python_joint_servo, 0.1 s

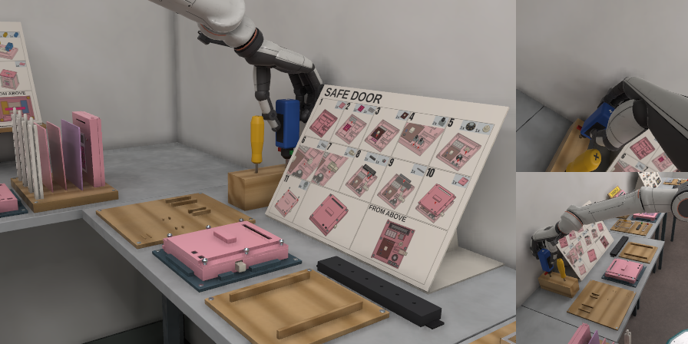R joints 50 40 68 -20 27 10, 609 -646 178, 13 -18 -98, 53 -82 22, 48, tips 22 32 177, 29 101 178, 6 101 178, -18 102 173, -39 104 155. Torso joints 425. Base. Camera -609 -557 362, 97 -2 -25, -2 -100 1
arm.servo_j([0.866, 0.693, 1.193, -0.349, 0.463, 0.182])
arm.gripper.move(0.048)
arm.move_thumb(0.022, 0.032, 0.177)
arm.move_index(0.029, 0.101, 0.178)
arm.move_middle(0.006, 0.101, 0.178)
arm.move_ring(-0.018, 0.102, 0.173)
arm.move_little(-0.039, 0.104, 0.155)
torso.move(0.425)
base.move(0.000, 0.000, 0.000)

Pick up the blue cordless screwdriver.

arm.gripper.move(0.041)
arm.move_thumb(0.022, 0.036, 0.177)
arm.move_index(0.029, 0.098, 0.178)
arm.move_middle(0.006, 0.096, 0.178)
arm.move_ring(-0.018, 0.097, 0.173)
arm.move_little(-0.039, 0.100, 0.155)
